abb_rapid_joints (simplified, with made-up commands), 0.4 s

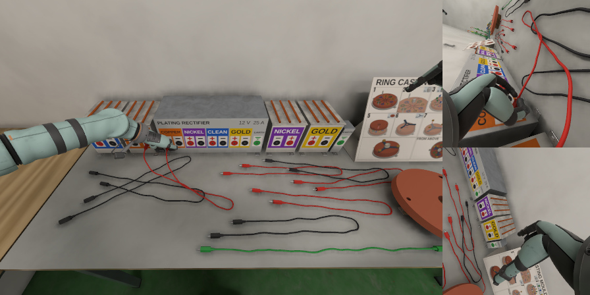R joints 113 111 -74 111 122 -86 28, 470 -410 343, 11 -27 -96, 93 36 0, 61, tips 13 -11 103, 13 89 104, 5 37 63. L joints 82 64 -80 83 132 -44 -69, 617 200 50, 40 0 -91, 1 100 0, 4, tips 21 -29 88, 15 -54 91, 5 -38 52. Torso joints 188. Base. Head 0 34. Camera 184 0 507, 70 0 -72, 0 -100 0
T_ROB_R: MoveAbsJ [112.7,110.6,-74.4,111.4,121.9,-86.4,27.6], v10, fine, tool0;
T_ROB_R: g_MoveTo 60.8;
T_ROB_R: Set_thumb [12.8,-10.6,103.2];
T_ROB_R: Set_index [13.0,88.9,103.9];
T_ROB_R: Set_middle [5.0,36.8,62.5];
T_ROB_L: MoveAbsJ [81.5,64.3,-80.0,83.0,131.9,-43.9,-68.8], v10, fine, tool0;
T_ROB_L: g_MoveTo 4.2;
T_ROB_L: Set_thumb [20.9,-29.1,87.6];
T_ROB_L: Set_index [14.7,-53.6,91.4];
T_ROB_L: Set_middle [5.4,-38.3,52.3];
Set_torso [187.8];
Set_base [0.0,0.0,0.0];
Set_head [0.0,34.4];

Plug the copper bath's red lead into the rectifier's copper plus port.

T_ROB_R: MoveAbsJ [112.7,110.5,-74.3,111.3,122.0,-86.5,27.6], v10, fine, tool0;
T_ROB_R: g_MoveTo 60.5;
T_ROB_R: Set_thumb [12.6,-10.3,103.3];
T_ROB_R: Set_index [13.4,89.0,104.2];
T_ROB_R: Set_middle [4.8,36.4,63.2];
T_ROB_L: MoveAbsJ [82.9,65.6,-82.5,85.4,131.1,-41.0,-67.8], v30, fine, tool0;
T_ROB_L: g_MoveTo 6.4;
T_ROB_L: Set_thumb [15.6,-26.6,89.7];
T_ROB_L: Set_index [14.7,-53.5,91.4];
T_ROB_L: Set_middle [5.4,-37.3,57.3];
Set_base [0.1,0.1,0.0];
